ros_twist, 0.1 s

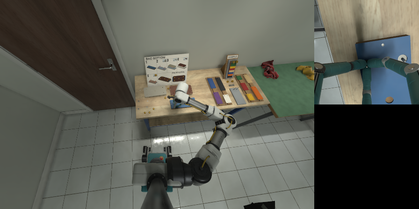R 547 -176 871, 0 0 -100, 85 -53 0, 2, tips 0 -7 199, 7 3 200, -6 4 200. Base. Camera 125 -7 1781, 44 1 -90, 1 -100 0

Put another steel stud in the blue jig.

twist: {linear: {x: 0.000, y: 0.000, z: 0.000}, angular: {x: 0.00, y: 0.00, z: 0.00}}
gripper: {position: 0.005}
thumb: {thumb_x: 0.000, thumb_y: -0.034, thumb_z: 0.003}
index: {index_x: 0.016, index_y: 0.012, index_z: -0.006}
middle: {middle_x: -0.014, middle_y: 0.012, middle_z: -0.006}
cmd_vel: {linear: {x: 0.000, y: 0.000}, angular: {z: 0.00}}
